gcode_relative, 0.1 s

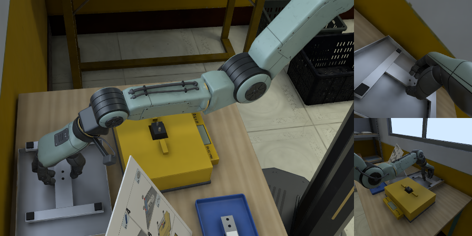R 615 463 43, 6 -8 -99, 85 53 1, 34, tips 19 29 149, 31 82 150, 8 82 149, -14 52 67. Base. Camera 207 970 951, 17 -65 -74, -94 -33 8

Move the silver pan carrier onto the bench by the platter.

G91 G1 X0.0 Y0.0 Z-1.9 A0.0 B0.0 C0.0 S18.9
